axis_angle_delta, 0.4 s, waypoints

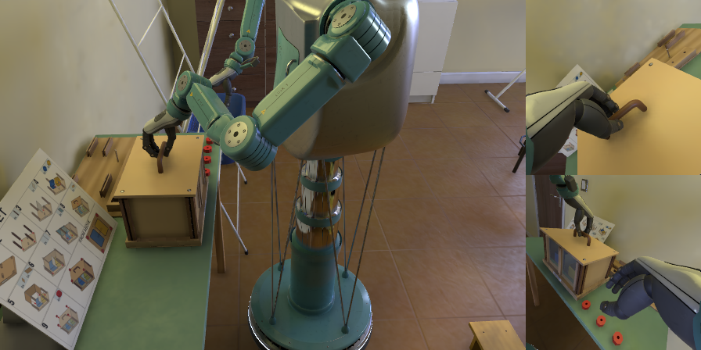R 269 -283 941, 8 44 -89, 97 17 17, 26, tips 15 26 124, 24 67 125, 7 67 125. L 453 -27 952, 0 0 -100, -99 14 0, 3, tips 15 -39 123, 24 -57 124, 6 -58 124. Base. Camera 395 1045 1597, -17 -80 -57, -98 21 -1

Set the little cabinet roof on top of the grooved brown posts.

right position: 0.0 0.0 0.0; gripper: 2.6; thumb: 0.0 0.0 0.0; index: 0.0 0.0 0.0; middle: 0.0 0.0 0.0
left position: 0.0 0.0 -0.6; rotation: 0.50 -0.86 0.10 0.1; gripper: 0.0; thumb: 0.3 -1.0 -0.3; index: -0.1 0.5 -0.2; middle: 0.0 0.6 -0.2
base: 0.0 0.0 0.0
